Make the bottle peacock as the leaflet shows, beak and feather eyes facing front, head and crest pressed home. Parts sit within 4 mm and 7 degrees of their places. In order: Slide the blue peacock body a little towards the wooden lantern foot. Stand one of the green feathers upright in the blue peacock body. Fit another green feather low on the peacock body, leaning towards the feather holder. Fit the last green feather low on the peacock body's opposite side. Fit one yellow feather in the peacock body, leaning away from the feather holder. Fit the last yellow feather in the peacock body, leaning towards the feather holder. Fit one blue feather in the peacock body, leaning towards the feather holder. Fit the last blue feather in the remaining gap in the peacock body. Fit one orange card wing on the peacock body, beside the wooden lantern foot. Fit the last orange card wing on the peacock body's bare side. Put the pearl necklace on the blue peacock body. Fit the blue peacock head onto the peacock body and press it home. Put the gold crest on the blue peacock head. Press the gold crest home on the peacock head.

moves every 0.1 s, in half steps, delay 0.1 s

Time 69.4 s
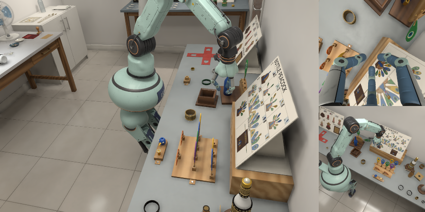C536 R561659492503599514598500482032t500476647i520512647m479512646e509554541

R437500410504504500500
R437504410506502500500
R439506412506502500500
R437510408504504500500
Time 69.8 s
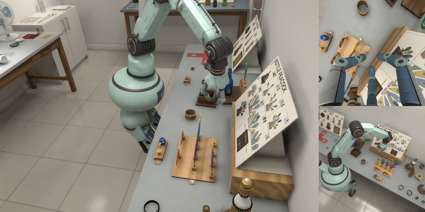C536 R545660471504598519598500479032t500476647i520512647m479512646e504559527

R439516410504504498500
R443526414506502498500
R447536418506502500500
R458548433506504500500
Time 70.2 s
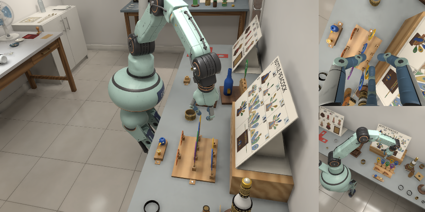C536 R534664454506597523597500478032t500476647i520512647m479512646e501566516

R470558449504504498500
R481564467504502498500
R489564480
R496560492
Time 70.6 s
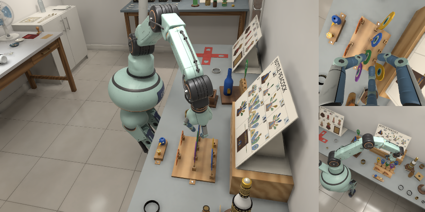C536 R527678444507596527597500476032t500476647i520512647m479512646e500581502

R500554500
R502544506
R502536508
R502520506
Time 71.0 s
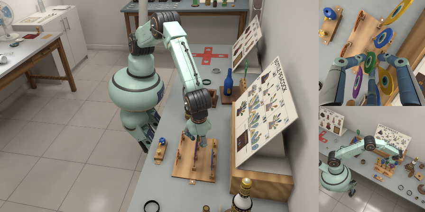C536 R527687444507596527597500476032t500476647i520512647m479512646e500584501

hold
hold
hold
R490498500t500503500i497498500m503498500
R482498499t500505499i494496498m506497498
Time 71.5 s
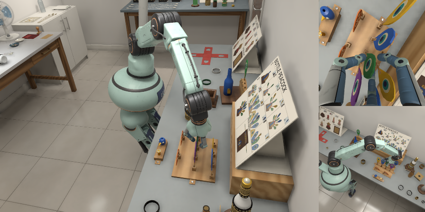C536 R527689445507596526597500476032t500476647i520512647m479512646e501585500

Rt500504500i496498500m503498500
R496500500t500504500i496498500m503498500
Rt500504501i497498501m502499501
Rt500504500i496498500m503498500
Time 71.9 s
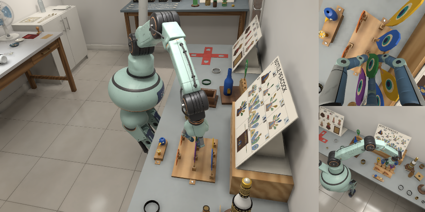C536 R525689445507596526597500476022t500481646i516509646m483509646e500584500

Rt500505500i496498500m504498500
Rt500505500i495497500m504498500
Rt500505500m504498500
Rt500505500i495497500m504498500
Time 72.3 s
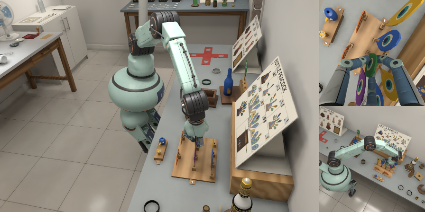C536 R525689445507596526597500476012t500487647i511507647m487507646e500584500

Rt500505500i495497500m504498500
Rt500500499i500500499m504497500
Rt500499499m504497500
Rm505496499
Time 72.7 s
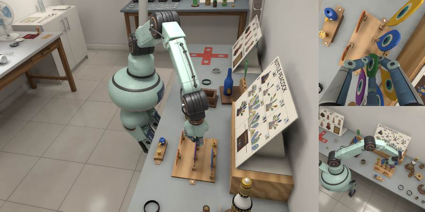C536 R525689445507596526597500476005t500490648i508506648m491506647e500584500

Rt500503499i497497499m503498498
Rt500512494i487492493m511493492
Rt500520489i478487485m519488485
R500498500t500522486i476485480m523486480
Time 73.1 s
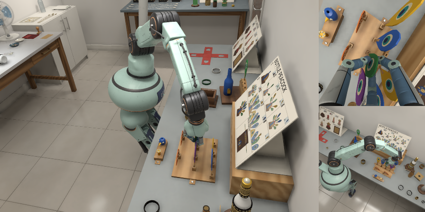C536 R525689445507596526597500476001t500490646i506505646m494504646e500584500

R500486500t500520488
R500470500m523486481
R500452500
R500440502
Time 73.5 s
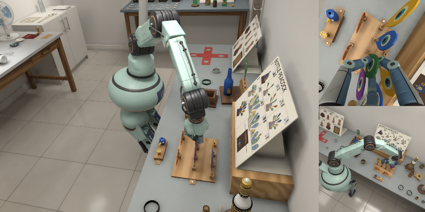C536 R525686445507596526597500476000t500491646i505504645m495504645e499582501

R494434508
R487438518498500502500
R483446535490500502500
R482456555482498503500
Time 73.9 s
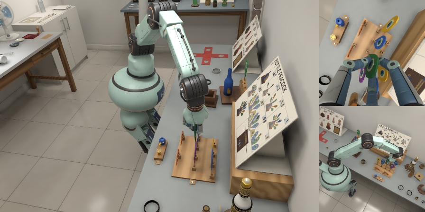C536 R524671447506597524597500476000t500491646i505504645m495504645e497571510

R490464578478498503500
R499472594476498503500
R511480602476498505500
R519486609478498505500
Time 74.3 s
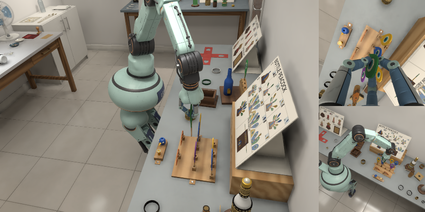C536 R522664464504600507597498477000t500491646i505504645m495504645e495553532

R525490609480498503500
R529494605482498503500
R531496603484498504500
R533496605484498504500
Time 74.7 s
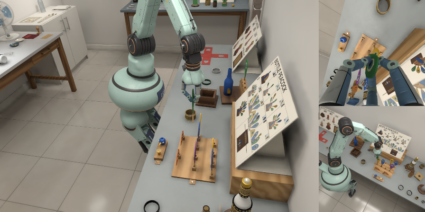C536 R527662484501600493598497478000t500491646i505504645m495504645e493545548

R533498603484498504500
R535500601484498504500
R537500599486500504500
R539502601486500502500
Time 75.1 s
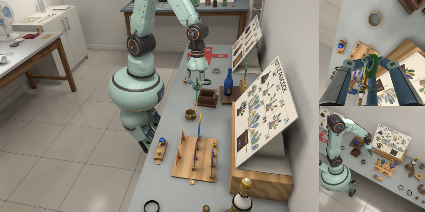C536 R534661506498598479598498481000t500491646i505504645m495504645e489541563

R541502601486500502500
R541504599486498504500
R543504599486498504500
R545506599486500502500
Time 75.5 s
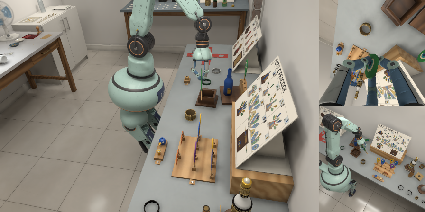C536 R544662531496594466598498483000t500491646i505504645m495504645e489540569

R545508599486500502500
R547508600486500504500
R549508600486500504500
R549510598486500504500
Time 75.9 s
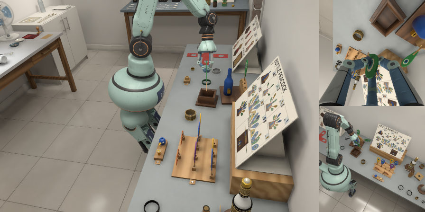C536 R553663549495590457599498483000t500491646i505504645m495504645e497542573

R551510596486500504500
R551512594486500504500
R553514594486498504500
R557516594484498504500
